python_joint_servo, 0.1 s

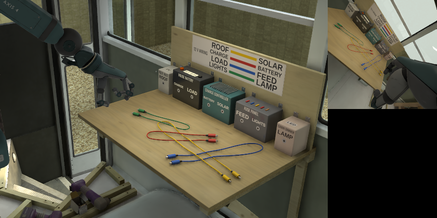R joints 26 -5 136 8 -19, 446 -181 276, 1 -22 -98, 98 -19 5, 33, tips 16 14 112, 16 79 110, 6 44 75. Torso joints 713. Base. Camera -210 -1107 806, 61 66 -44, 74 -67 1
arm.servo_j([0.448, -0.096, 2.373, 0.139, -0.325])
arm.gripper.move(0.033)
arm.move_thumb(0.016, 0.014, 0.112)
arm.move_index(0.016, 0.079, 0.110)
arm.move_middle(0.006, 0.044, 0.075)
torso.move(0.713)
base.move(0.000, 0.000, 0.000)

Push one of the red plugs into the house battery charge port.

arm.servo_j([0.376, 0.033, 2.387, -0.062, -0.541])
arm.gripper.move(0.032)
arm.move_thumb(0.016, 0.015, 0.109)
arm.move_index(0.016, 0.079, 0.109)
arm.move_middle(0.006, 0.044, 0.074)
